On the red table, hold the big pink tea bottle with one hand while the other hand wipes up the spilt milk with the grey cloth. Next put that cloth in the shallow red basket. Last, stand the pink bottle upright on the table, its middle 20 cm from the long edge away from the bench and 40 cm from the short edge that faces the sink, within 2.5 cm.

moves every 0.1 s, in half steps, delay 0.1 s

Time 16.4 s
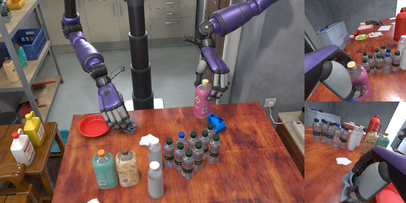C539 R451774546539591487515480403060t527542717i537625719m507631719r478629713l452632691e354691692 L559724541473591470444511582067t526464717i537371719m507371719r479378713l451374691e663625648

R499504502t500503500i500496500m500495500r500494500l500493500
Rt499495502m500496501r500493500l500493500
Rt499493502i500501501l500495500
Rt500504500i500495500m500495500r500495500l500496500
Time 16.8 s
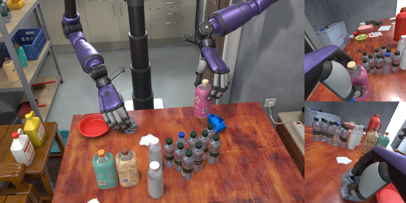C539 R451775546539591487514480403046t527549716i536619719m507624719r478621713l452624691e354691692 L559724541473591470444510582067t526464717i537371719m507371719r479378713l451374691e663625648

Rt501518496i500489498m500493498r500496500l500496500
Rt502526494i500485497m500491498
Rt501522494i500487497m500491498r500496500l500496500
Rt501513496i500491498m500493499r500495500l500495500
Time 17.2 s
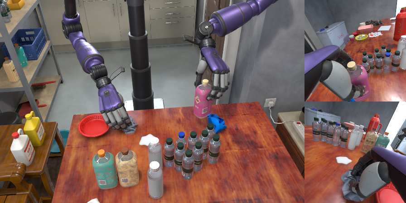C539 R451775546539591487514480403017t528568712i536606716m507616717r478617713l452620691e354691692 L559724541473591470444510582067t526464717i537371719m507371719r479378713l451374691e663625648

Rt500507498i500493499m500494499r500494500l500494500
Rt500505499i500494499m500495500r500495500l500494500 Lt504470494i499519497
Rt500505499m500496500r500496500
Rt501507498i499493498m500496500r500496500l500496500
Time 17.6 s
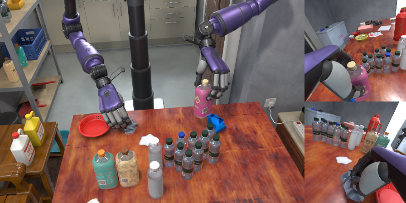C539 R451775546539591487514480403004t528574710i537601716m507608716r479610713l452613691e354691692 L559724541473591470444510582067t526464717i537371719m507371719r479378713l451374691e663625648

Rt501507499i499493499m500496500r500496500l500497500
Rt501507498r500496500l500497500
Rt501508498i500492498m500497500l500497500
Rt501510497i500490498m500496500r500496500l500496500
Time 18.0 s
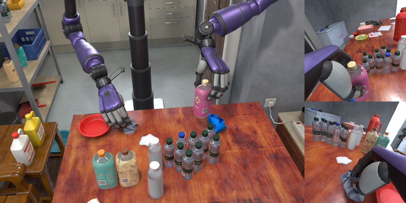C539 R451775546539591487514480403000t528575711i536600717m507604717r479605713l452609691e354691692 L559724541473591470444510582067t526464717i537371720m507371719r479378713l451374691e663625648

hold
R499494502t501511497i499489497m500496500r500497500l500497500
R499486502t501513495i499488496m500496499r500497500l500497500
R502472501t501514495i499487496r500497500l500497500
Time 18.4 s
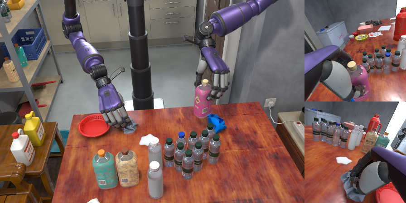C539 R451774546539591487514480403000t528576712i536599718m507599717r479601713l452605691e354691693 L559724541473591470444510582067t526464717i537371720m507371719r479378713l451374691e663625648

R506458500500498500500m500497499r500497500l500497500
R516448491500496500500t501514495
R527446478501492498500t501515495i499486496m500497500r500498500l500498500
R543456464501488498500i499485495
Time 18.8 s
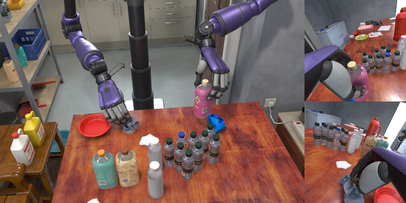C539 R454764543539591487517479404000t528576713i536599719m507597716r479598713l452601691e353691690 L559724541473591470444511582067t526464717i537371720m507371719r479378713l451374691e663625648

R555472452499486497500t501516494r500498500l500498500
R561492450499486496500t501517493i500484494m500497499r500498500l500498500
R561508449499488496500 L501500503
R553522453498490495500m500497499 Lt502470494m501510498
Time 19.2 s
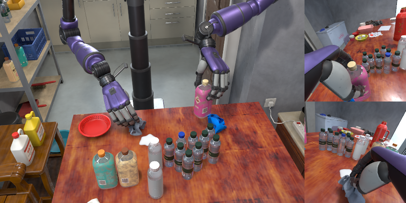C539 R466762533541591492526480406000t528576713i537599719m507596717r479596713l452599691e354694671 L559724541473591470444511582067t526464717i537371720m507371719r479378713l451374691e663625648

R546532459498492495500
R535538468498494495500i498484494
R527538478m500497499r500499500l500499500
R513534488496500499500i498483494
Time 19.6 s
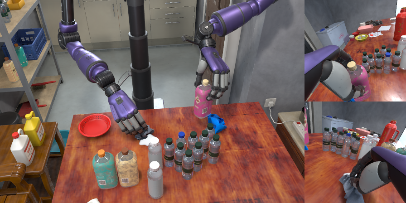C539 R475769526543590494531479407000t528576713i537599719m507596717r479596713l452599691e356694659 L559724541473591470444511582067t526464718i537371720m508371719r479378713l451374691e663625648

R507530498
R502522501t502518493
R501516504
R499508504
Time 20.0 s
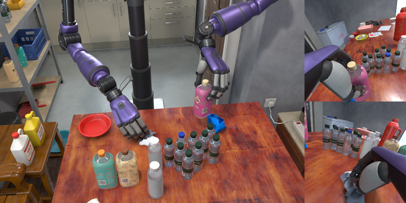C539 R476775524544590494531478408000t528576713i536599719m507595717r479594713l452598691e358694655 L559724541473591470444511582067t526464718i537371720m508371719r479378713l451374691e663625648

hold
hold
R497504501
R494506494
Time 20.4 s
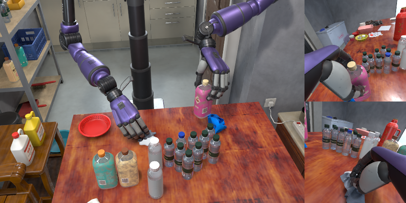C539 R476776524544590493531477408000t528576713i536599719m507595717r479594712l452598691e359694656 L559724541473591470444510582067t526464718i537371720m508371719r479378713l451374691e663625648

R490506481
R484506460
R486506440r499502501
R504504425
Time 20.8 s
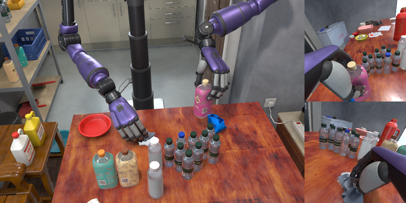C539 R474776518544590492530477408000t528576713i536599719m507595717r479591711l452598691e358693652 L560724541473591470444511582067t526464718i537371720m508371719r479378713l451374691e663625648

R526504427
R554504445
R569504467
R579504499
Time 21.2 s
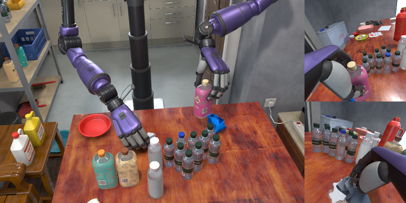C539 R482776504544590494531479407000t528576713i536599719m507595717r479589710l452598691e363691636 L559724541473591470444511582067t526464718i537371720m508371719r479378713l451374691e663625648

R578504526
R565506555
R545506576
R513506588
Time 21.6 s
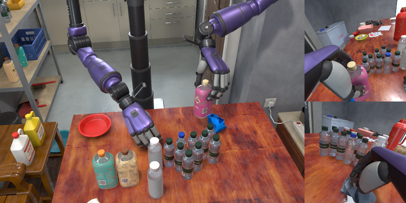C539 R496776511543590493531478407000t528576713i536599719m507595717r478595713l452598691e379693643 L560724541473591470444510582067t526464718i537371720m508371719r479378713l451374691e663625648

R486508586
R456506569
R436506547
R426506516
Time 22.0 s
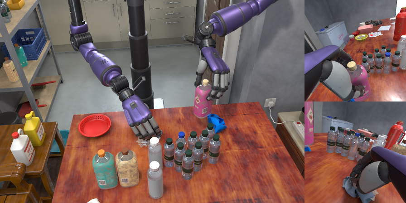C539 R488776525543590491530476408000t528576713i536599719m507595717r478595713l452598691e372695659 L560724541473591470444510582067t526464718i537371720m508371719r479378713l451374691e663625648

R426506486
R439506457
R459506436
R492506427504498499500
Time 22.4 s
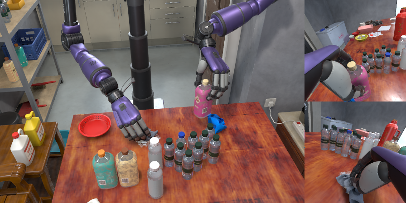C539 R477776517544589492530477408000t528576713i536599719m507595717r479590711l452598691e360693650 L559724541473591470444511582067t526464718i537371720m508371719r479378713l451374691e663625648

R522504432
R550504454
R569504484
R568504522
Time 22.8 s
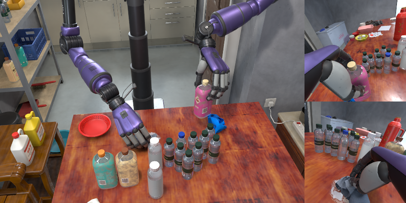C539 R485776507544590494532479407000t528576713i536599719m507595717r479589710l452598691e368692638 L559724541473591470444511582067t526464718i537371720m508371719r479378713l451374691e663625648

R554504551
R518506568
R485508567e478506531
R455508537e450496497
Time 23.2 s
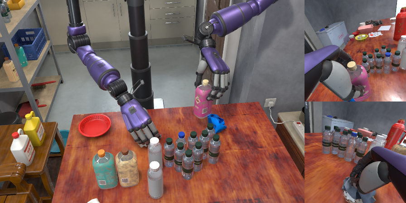C539 R490776517543590492531477407000t528576713i536599719m507595717r478595713l452598691e372695650 L560724541473591470444510582067t526464718i537371720m508371719r479378713l451374691e663625648

R444506501e442488460
R460506464e458482421
R489506447e487480400
R525504454e526484409
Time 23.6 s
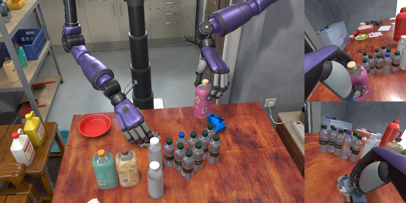C539 R482776512544589492530477408000t528576713i536599719m507595717r479589710l452598691e365693644 L559724541473591470444511582067t526464718i537371720m508371719r479378713l451374691e663625648

R553504477e555490437
R562504516e563498478
R552504551e553506517
R525506573e525510543
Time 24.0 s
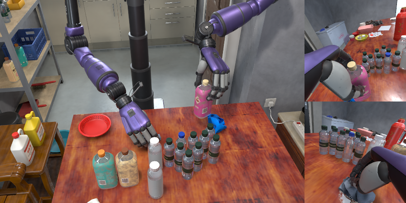C539 R492776511543590494531479407000t528576713i536599719m507595717r478593712l452598691e372692640 L560724541473591470444511582067t526464718i537371720m508371719r479378713l451374691e663625648

R492508580e493510549
R459508566e458504534
R436508543e436496507
R426506510e425488467
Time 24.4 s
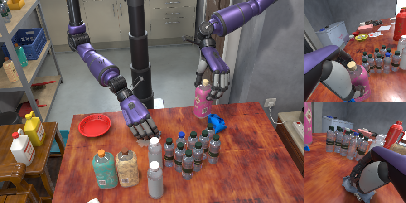C539 R488776524543590491530476408000t528576713i536599719m507595717r478595713l452598691e372695655 L560724541473591470444510582067t526464718i537371720m508371719r479378713l451374691e663625648

R429506479e428482434
R448506449e448480403
R472506430e475478387
R504506425e510480384
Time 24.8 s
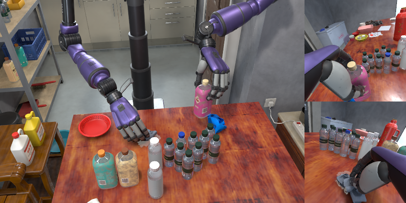C539 R476776515544589492530477408000t528576713i536599719m507595717r479590710l452598691e358693647 L559724541473591470444511582067t526464718i537371720m508371719r479378713l451374691e663625648

R531504432e540482395
R558504457e566488422
R572504483e579494452
R575504521e578504490
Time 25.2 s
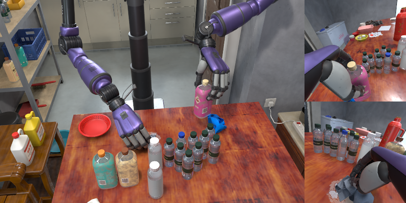C539 R486776505544590494532479408000t528576713i536599719m507595717r479589710l452598691e368691635 L559724541473591470444511582067t526464718i537371720m508371719r479378713l451374691e663625648

R563504548e567510522
R538506571
R509506582
R474508573
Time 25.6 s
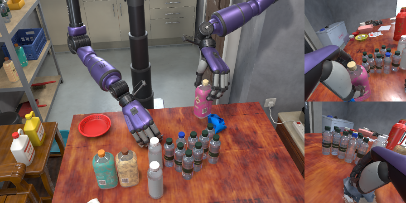C539 R494776514543590493531478407000t528576713i536599719m507595717r478595713l452598691e375693643 L560724541473591470444510582067t526464718i537371720m508371719r479378713l451374691e663625648

R448508551
R433506514
R438506482
R462506452
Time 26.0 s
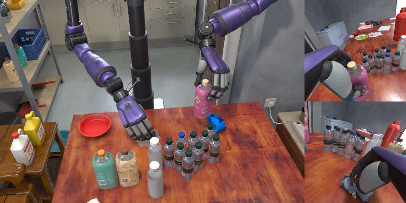C539 R483776521543590491530476408000t528576713i536599719m507595717r478594712l452598691e368695655 L559724541473591470444510582067t526464718i537371720m508371719r479378713l451374691e663625648

R492506440
R526506456
R546504485
R538502518
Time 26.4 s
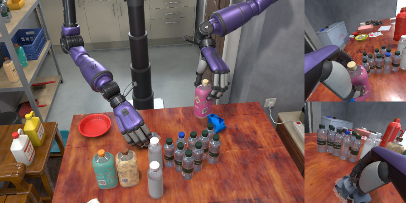C539 R484776511544590493531478408000t528576713i536599719m507595717r479589710l452598691e365693643 L559724541473591470444511582067t526464718i537371720m508371719r479378713l451374691e663625649

R516496538
R488476534
R471450521
R466422511
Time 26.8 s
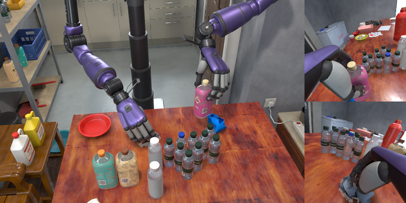C539 R485772516543590492530478407000t528576713i536599719m507595717r478594713l452598691e368694648 L559724541473591470444510582067t526464718i537371720m508371719r479378713l451374691e663625648

R464414512
R449420518
R428436523
R415446525
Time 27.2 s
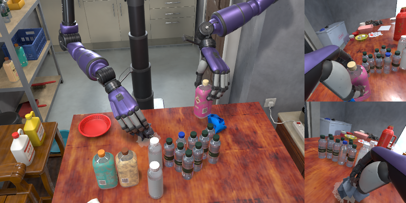C539 R474755519543590492529477407000t528576713i536599719m507595717r478594713l452598691e358693653 L560724541473591470444510582067t526464718i537371720m508371719r479378713l451374691e663625648

R408452526
R410456525
R420460522
R450476516
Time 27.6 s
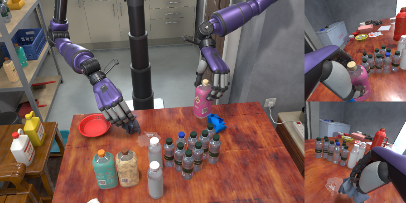C539 R455745523544589491529476407000t528576713i536599719m507595717r478594713l452598691e339689659 L559724541473591470444510582067t526464718i537371720m508371719r479378713l451374691e663625648

hold
R501500503
Rt501516495i499484495
Rt501509497i500487496m500499500
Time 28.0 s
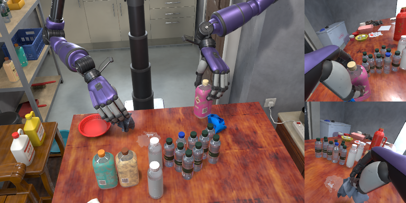C539 R451743525544589493530478407000t528576713i536599719m507595717r478594713l452598691e332687660 L560724541473591470444511582067t526464718i537371720m508371719r479378713l451374691e663625648

Rt500503500i500490498m500501501l500499500
R496496505m500500501r500499500
R485492505
R476488508t500506499i499491497m500498500r500498500l500498500
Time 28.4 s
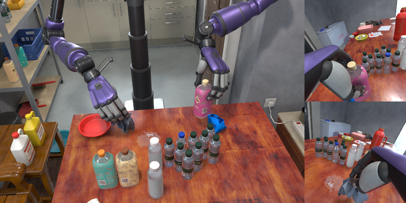C539 R450742525544590493531478407000t528574715i537597720m507596718r478594713l452597691e331686659 L560724541473591470444510582067t526464718i537371720m508371719r479378713l451374691e663625648

R480490508t500508497i499490496r500498500
Rt500511496i499488496m500497499
Rt501515495i499486495m501496499l500499500
Rt500508498i499489497m501498500r500499500
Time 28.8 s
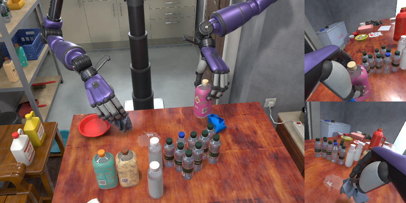C539 R447741526544589493530478407000t527574715i537597720m507595718r478592713l452595691e328685660 L559724541473591470444511582067t526464718i537371720m508371719r479378713l451374691e663625648

Rt500507498i499490497
Rt500507498r500499500l500499500
Rt500508498m500498499r500499500
Rl500499500
